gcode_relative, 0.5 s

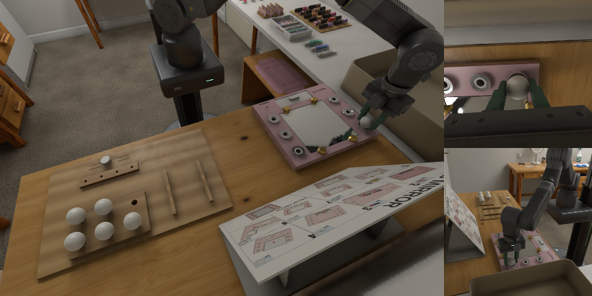R 595 442 59, 0 0 -100, 100 6 0, 38. Base. Camera 858 -136 553, -56 19 -81, 36 93 -3

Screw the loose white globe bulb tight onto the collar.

G91 G1 X-0.1 Y-0.1 Z-0.8 A0.0 B-0.3 C-32.2 S33.3
